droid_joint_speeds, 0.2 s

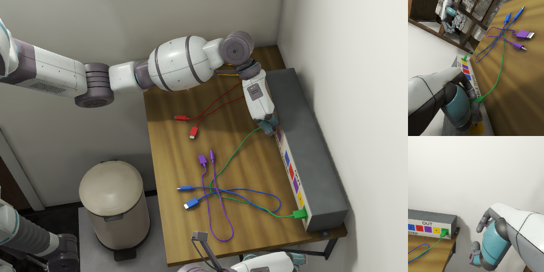R joints 26 59 -22 126 26 -50 70, 642 -256 153, 34 40 -85, 94 -21 28, 14, tips 24 34 133, 26 83 136, 9 54 93. L joints 42 22 -11 91 60 -80 -82, 761 192 46, 45 -2 -89, -2 100 -3, 0, tips 25 -44 134, 27 -72 135, 9 -56 78. Torso joints 533. Base. Camera 418 -640 1205, 10 58 -81, 98 -18 -1

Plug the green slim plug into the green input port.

[0.00, 0.00, 0.00, 0.00, 0.00, 0.00, 0.00, 0.88, 0.000, 0.000, 0.000, 0.000, 0.000, 0.000, 0.000, 0.000, 0.000, -0.04, 0.01, 0.01, 0.06, 0.00, 0.00, 0.02, 1.00, -0.009, 0.036, 0.022, -0.005, -0.032, 0.020, 0.000, -0.005, -0.005, 0.000, 0.000, 0.000, 0.00]
